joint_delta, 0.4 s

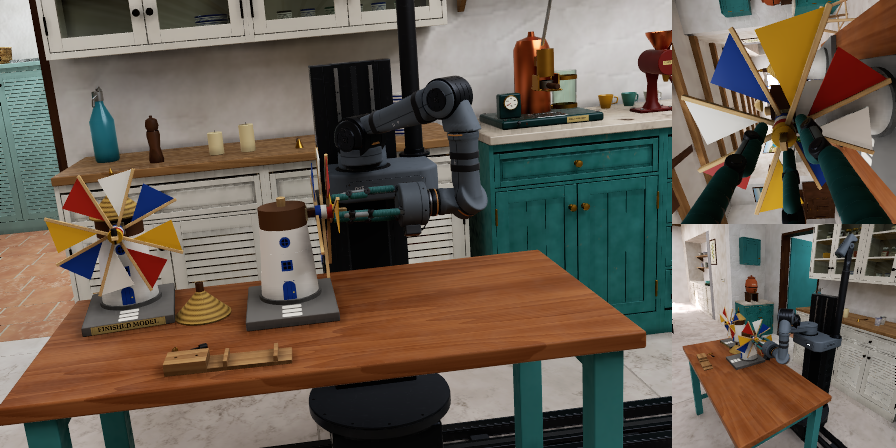R joints 7 -49 64 115 -85 112 15, 449 -106 207, 0 -100 2, -61 -2 -79, 44. Torso joints 690. Base. Camera 2079 -227 583, -97 7 -24, 9 99 -9

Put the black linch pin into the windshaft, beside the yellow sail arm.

R477510503481504516478509
